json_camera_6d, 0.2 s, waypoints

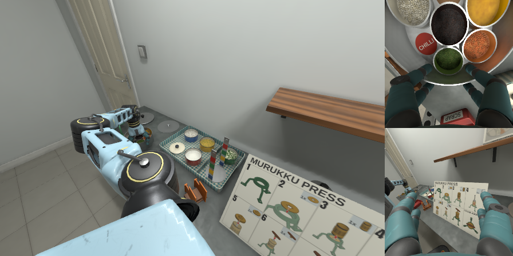R 362 291 33, -6 -47 88, 97 20 17, 112, tips 19 -66 131, 19 66 131, -19 66 131, -19 -66 131. L -319 95 791, 3 83 55, 89 -27 37, 59, tips 18 37 131, 19 -38 131, -19 -37 131, -19 37 131. Base. Head 66 36. Camera 1402, 0 -81 -59
{"right": {"position": [0.362, 0.291, 0.033], "rotation": [0.253, -0.862, -0.438, 0.966, 0.198, 0.168], "gripper": 0.112, "thumb": [0.019, -0.066, 0.131], "index": [0.019, 0.066, 0.131], "middle": [-0.019, 0.066, 0.131], "ring": [-0.019, -0.066, 0.131]}, "left": {"position": [-0.319, 0.095, 0.791], "rotation": [-0.459, -0.482, 0.746, 0.888, -0.274, 0.369], "gripper": 0.059, "thumb": [0.018, 0.037, 0.131], "index": [0.019, -0.038, 0.131], "middle": [-0.019, -0.037, 0.131], "ring": [-0.019, 0.037, 0.131]}, "base": [0.000, 0.000, 0.000], "head": [1.157, 0.632]}

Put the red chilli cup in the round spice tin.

{"right": {"position": [0.362, 0.291, 0.033], "rotation": [0.253, -0.862, -0.439, 0.966, 0.198, 0.168], "gripper": 0.112, "thumb": [0.019, -0.066, 0.131], "index": [0.019, 0.066, 0.131], "middle": [-0.019, 0.066, 0.131], "ring": [-0.019, -0.066, 0.131]}, "left": {"position": [-0.309, 0.068, 0.770], "rotation": [-0.447, -0.485, 0.751, 0.894, -0.267, 0.360], "gripper": 0.066, "thumb": [0.018, 0.041, 0.131], "index": [0.019, -0.042, 0.131], "middle": [-0.019, -0.041, 0.131], "ring": [-0.019, 0.042, 0.131]}, "base": [0.000, 0.000, 0.000], "head": [1.156, 0.632]}
